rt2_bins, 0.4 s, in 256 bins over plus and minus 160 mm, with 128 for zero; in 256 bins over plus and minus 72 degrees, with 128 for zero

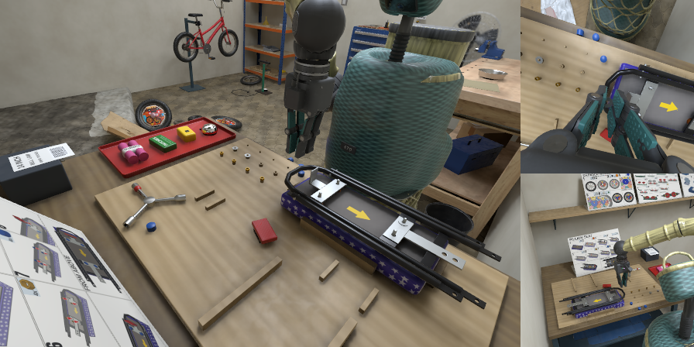R 569 90 140, 0 -1 -100, -8 100 -1, 13. Camera 978 428 415, -55 -62 -56, -77 64 5

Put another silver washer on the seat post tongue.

0 132 204 128 128 128 128 227
